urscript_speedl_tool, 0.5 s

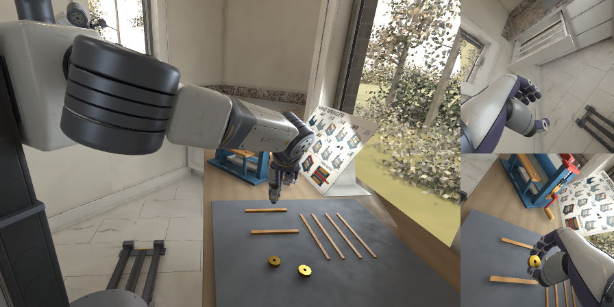R 131 320 557, 0 100 0, 22 0 98, 19, tips 15 29 124, 24 62 125, 6 63 125, -10 43 56, -22 42 51. L -570 38 1178, -1 100 0, -28 0 -96, 42, tips 15 -18 125, 21 -75 125, 4 -76 125, -12 -76 122, -27 -78 109. Base. Camera 1258, 2 35 94, 100 -4 0

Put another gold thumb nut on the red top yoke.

speedl(in_tool([0.013, 0.208, -0.113, -0.01, 0.01, 0.09]), a=5) # right
rq_move(244) # right
set_thumb([0.000, 0.000, 0.000]) # right
set_index([-0.001, -0.003, 0.000]) # right
set_middle([0.000, 0.000, 0.000]) # right
set_ring([0.000, 0.000, 0.000]) # right
set_little([0.000, 0.000, 0.000]) # right
speedl(in_tool([0.000, 0.000, 0.000, 0.00, 0.00, 0.00]), a=5) # left
rq_move(143) # left
set_thumb([0.000, 0.000, 0.000]) # left
set_index([0.000, 0.000, 0.000]) # left
set_middle([0.000, 0.000, 0.000]) # left
set_ring([0.000, 0.000, 0.000]) # left
set_little([0.000, 0.000, 0.000]) # left
set_base([0.000, 0.000, 0.000])
